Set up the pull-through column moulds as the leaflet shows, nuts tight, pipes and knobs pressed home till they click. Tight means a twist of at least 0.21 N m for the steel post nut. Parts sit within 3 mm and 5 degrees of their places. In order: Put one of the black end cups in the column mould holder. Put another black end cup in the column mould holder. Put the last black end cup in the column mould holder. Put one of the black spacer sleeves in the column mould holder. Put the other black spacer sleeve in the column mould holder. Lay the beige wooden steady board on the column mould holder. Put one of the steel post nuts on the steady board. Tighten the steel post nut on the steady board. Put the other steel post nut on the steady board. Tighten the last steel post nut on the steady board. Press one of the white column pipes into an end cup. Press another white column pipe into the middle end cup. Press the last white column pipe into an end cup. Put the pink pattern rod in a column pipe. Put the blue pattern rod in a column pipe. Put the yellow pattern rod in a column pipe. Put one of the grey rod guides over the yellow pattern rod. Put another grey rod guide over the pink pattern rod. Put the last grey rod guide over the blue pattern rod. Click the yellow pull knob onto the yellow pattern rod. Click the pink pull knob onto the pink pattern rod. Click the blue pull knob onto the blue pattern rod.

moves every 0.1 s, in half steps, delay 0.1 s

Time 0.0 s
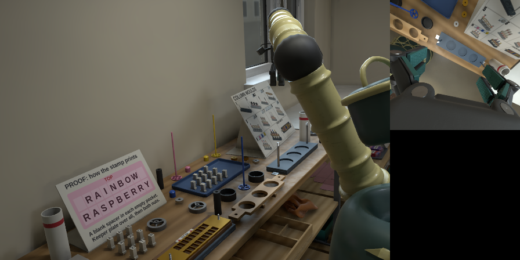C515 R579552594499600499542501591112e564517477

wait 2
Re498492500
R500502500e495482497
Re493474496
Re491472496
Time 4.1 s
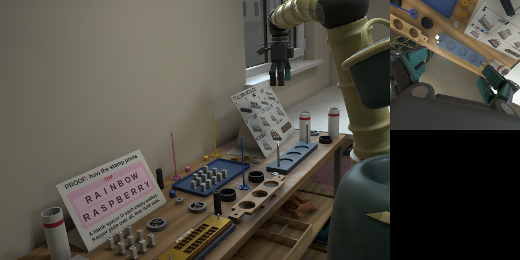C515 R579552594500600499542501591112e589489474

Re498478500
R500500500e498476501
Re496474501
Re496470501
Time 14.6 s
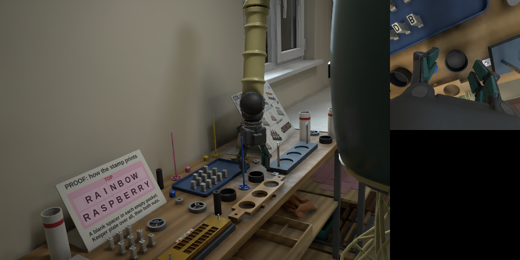C515 R547620559500600499598500522076e567445582

R508532494
R502528499
R500516498
R499504498
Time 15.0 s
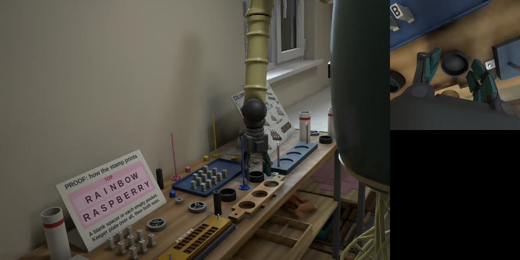C515 R549627558500600499598500522069e569453586

hold
R500498498500500500476
hold
hold
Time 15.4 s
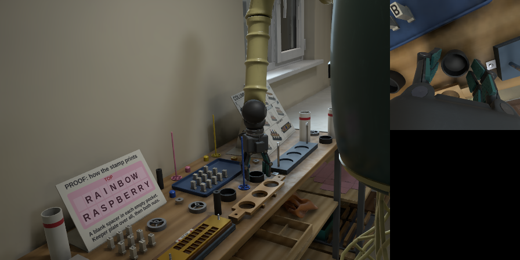C515 R549627558500600499598500522068e569453586

hold
hold
hold
R500478506
R503458519
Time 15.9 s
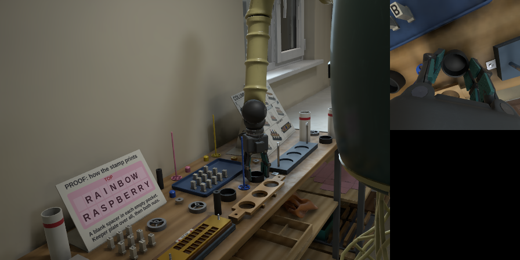C515 R549626558500600499598500522055e569453586

R508450550
R515456580
R521460598500500498500
R528464602
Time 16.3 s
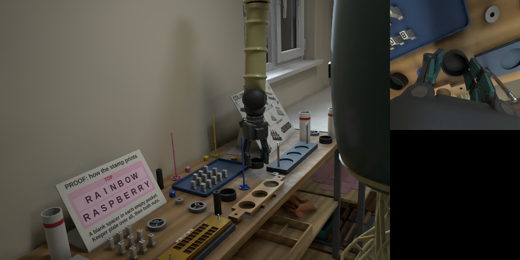C515 R551617571499600499598501522055e566441580

R536466602
R546466596e469482469
R557466591
R563468584
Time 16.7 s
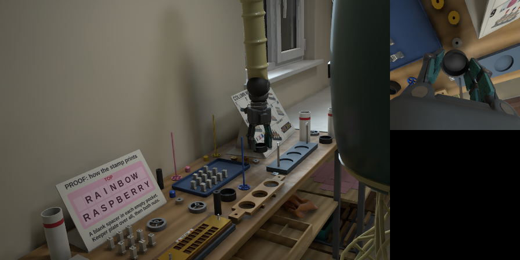C515 R560609592499600499598501522055e557433570

R574468576
R581468570
R588466561e539488516
R593468550e542488515
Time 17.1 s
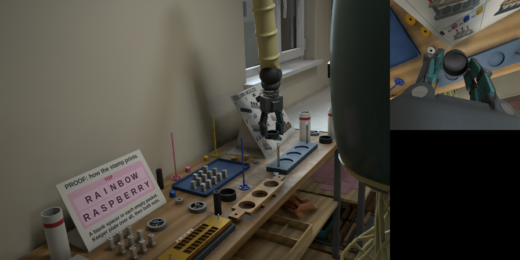C515 R576602609499600499598501522055e563430572

R596468543e555484518
R600474536e563486522
R600492527500500498500e571498530
R592516519e571514539
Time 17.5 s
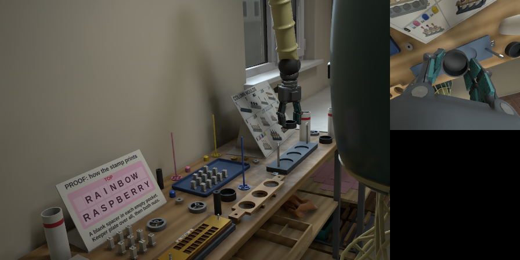C515 R597596618499600499598501522055e575427576

R561544511e558534541
R528566503e543550542
R508572500e529556538
R500564498e527552534
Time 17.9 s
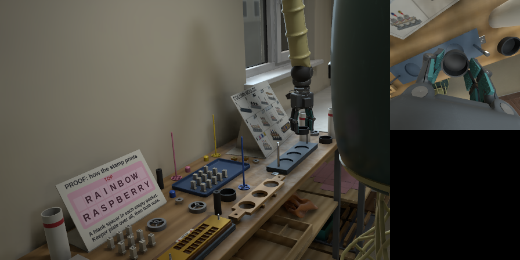C515 R608607620500600499598500522055e587434585

R499548498
R499534498
R499522498
R499512498
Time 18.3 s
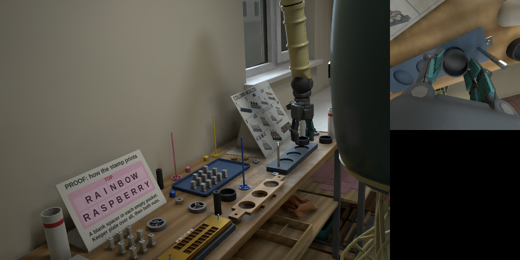C515 R608617620500600499598500522055e591443591

hold
R500500500
hold
hold
hold
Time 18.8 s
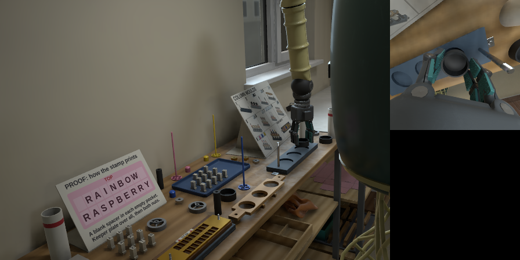C515 R608619620500600500598500522055e592445591

R500498498
hold
R501496496
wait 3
R497506497
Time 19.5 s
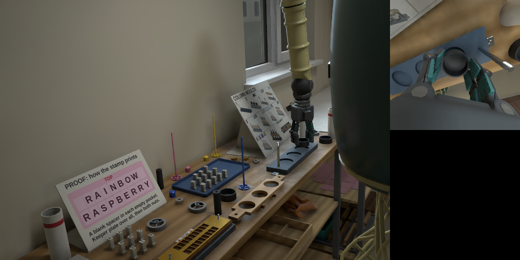C515 R608618620500600500598500522055e592445591

R495514497
R497516497
R498514500
R498514500
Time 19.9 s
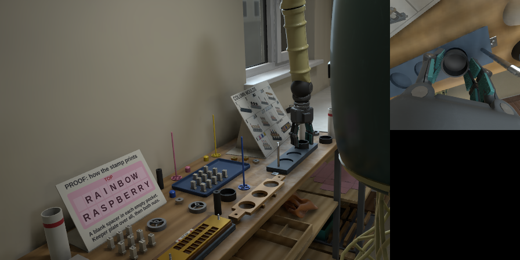C515 R608621620500600499598500522055e592447592

R500512498
R500508498
hold
hold
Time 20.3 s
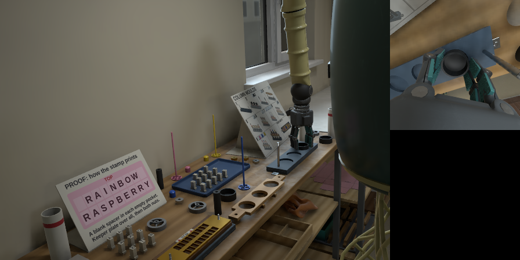C515 R608624620500600500598500522055e594449593

R499500498500500500512
hold
hold
hold
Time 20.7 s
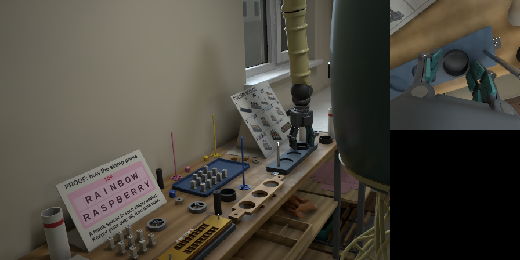C515 R608624620500600499598500522068e594449593

R500482498
R500456498
R500428498
R499406498e461426457
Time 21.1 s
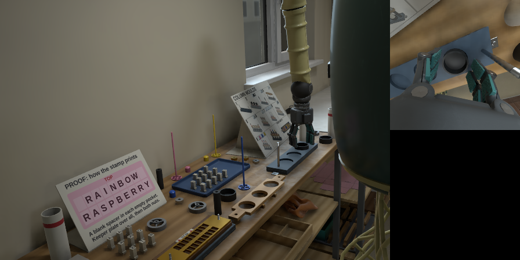C515 R608620620500600500598500522067e593445592

R505402497500502500500
R514416495500506500500
R535440499500516498500
R564466506499528498500
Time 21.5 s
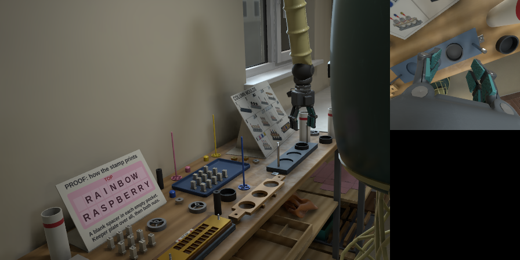C515 R609601620499600500598501520067e589430583

R584488517498536500500
R590500529498538500500e523518516
R581502539500538500500e510530519
R570498549500536500500
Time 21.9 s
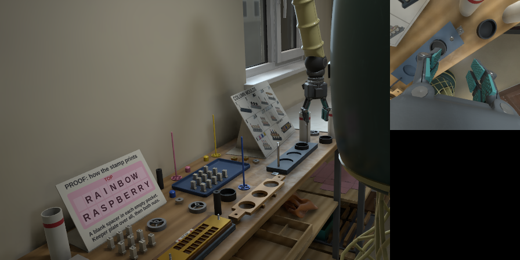C515 R625597623500600499600500496067e592429584

R560504556500536498500
R550516564500538498500
R537528565502536499500
R526536560502530499500
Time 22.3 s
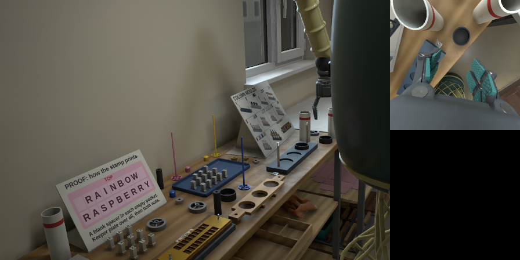C515 R639599636500600499595500468067e591439589

R516552543502520500500e508584533
R505572520502508500500e519580532
R501576502e528568528
R499558498e526552521
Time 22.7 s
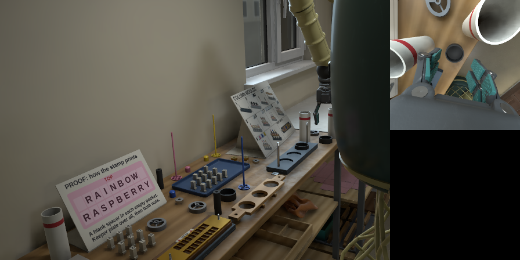C515 R643610646500600499589500454067e592454595

R499534496e519534513
R497512495e513520507
hold
hold
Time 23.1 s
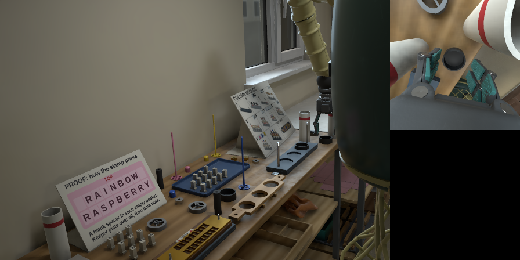C515 R643620647500600499589500454067e595459597

hold
hold
hold
hold
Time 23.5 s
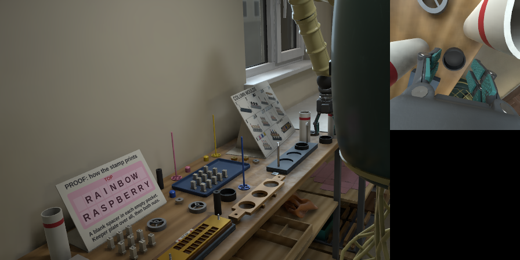C515 R643619647500600500589500454067e595457596

hold
hold
hold
R497502497
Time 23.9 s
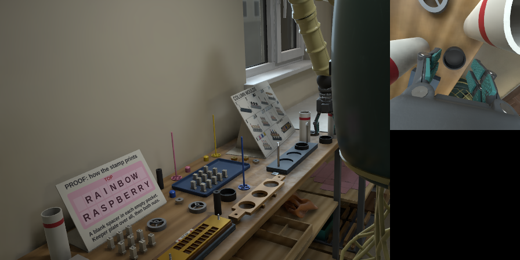C515 R643619646500600500589500454067e595456596

R497504497
R497504497
hold
hold
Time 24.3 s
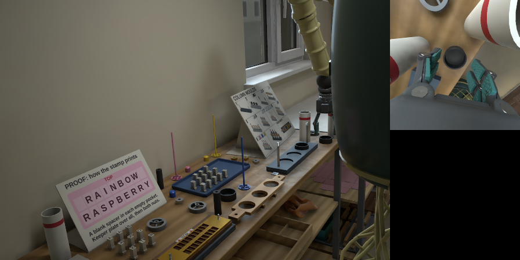C515 R643619646500600500589500454067e595456596

R500518502
R499534504
R501540502
R500536500
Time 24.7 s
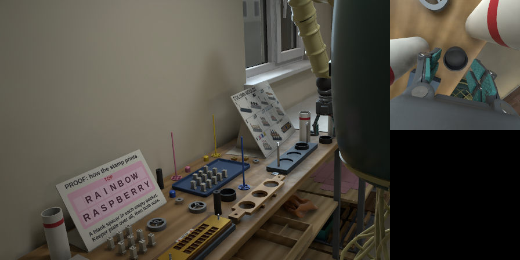C515 R642622646500600500589500454067e596460597

R502522500
R500510500
R500502500
R498500500500500500477
